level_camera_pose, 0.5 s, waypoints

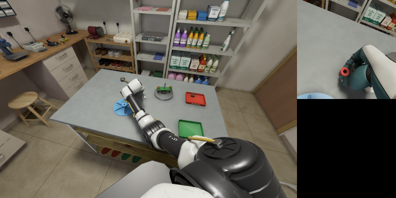R -98 598 629, -27 96 11, 38 0 93, 7, tips 15 30 124, 16 60 125, 6 44 69, -10 40 60, -21 40 55. Base. Head -33 45. Camera 1460, 1 73 69, 100 -2 0
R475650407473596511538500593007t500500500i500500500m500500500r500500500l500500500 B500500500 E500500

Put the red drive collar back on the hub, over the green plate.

R490629408474596511539500592000t501513496i502489496m500500496r500501497l500502497
